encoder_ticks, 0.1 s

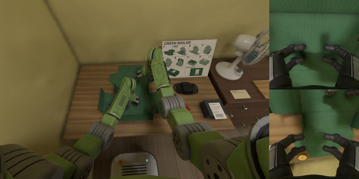R joints -5 28 22 52 150 115 59, 642 -113 111, 12 16 -98, 0 99 16, 45, tips 18 -30 131, 18 30 131, -18 30 130, -18 -31 131. L joints -24 9 27 56 144 111 77, 500 6 1, 1 0 -100, 3 100 0, 44, tips 19 30 131, 18 -30 130, -18 -31 131, -18 31 131. Torso joints 753. Base. Camera 97 -4 807, 55 -3 -84, -6 -100 0
1993,2366,2297,2638,3756,3361,2714,45,18,-30,131,18,30,131,-18,30,130,-18,-31,131,1769,2152,2354,2680,3686,3309,2922,44,19,30,131,18,-30,130,-18,-31,131,-18,31,131,753,0,0,2048

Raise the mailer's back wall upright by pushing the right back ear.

1985,2507,2169,2518,3832,3171,2796,45,18,-30,131,18,31,131,-18,31,131,-18,-31,131,1771,2164,2329,2662,3703,3276,2937,58,18,34,134,18,-40,135,-18,-37,134,-18,34,134,752,0,0,2048
